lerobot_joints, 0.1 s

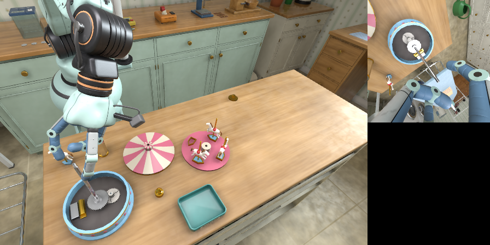R joints -11 17 90 -36 57 87, 548 -17 198, 26 -43 -86, 45 -74 50, 65, tips 0 29 102, 40 23 147, -40 23 147. Torso joints 225. Base. Camera 842 59 548, -62 33 -71, 45 89 3
{"j1.pos": -10.7, "j2.pos": 16.7, "j3.pos": 90.4, "j4.pos": -36.2, "j5.pos": 57.2, "j6.pos": 87.5, "grip.pos": 46, "thumb_x.pos": 0.0, "thumb_y.pos": 28.6, "thumb_z.pos": 102.1, "index_x.pos": 40.4, "index_y.pos": 23.5, "index_z.pos": 146.9, "middle_x.pos": -40.3, "middle_y.pos": 22.9, "middle_z.pos": 146.9, "t1.pos": 225.2, "forward.pos": 0.0, "left.pos": 0.0, "turn_left.pos": 0.0}

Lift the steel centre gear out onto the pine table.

{"j1.pos": -10.5, "j2.pos": 19.6, "j3.pos": 94.2, "j4.pos": -39.0, "j5.pos": 51.7, "j6.pos": 92.3, "grip.pos": 46, "thumb_x.pos": 0.0, "thumb_y.pos": 27.7, "thumb_z.pos": 101.5, "index_x.pos": 40.6, "index_y.pos": 23.7, "index_z.pos": 146.9, "middle_x.pos": -40.6, "middle_y.pos": 23.0, "middle_z.pos": 147.0, "t1.pos": 225.1, "forward.pos": 0.0, "left.pos": 0.2, "turn_left.pos": 0.0}
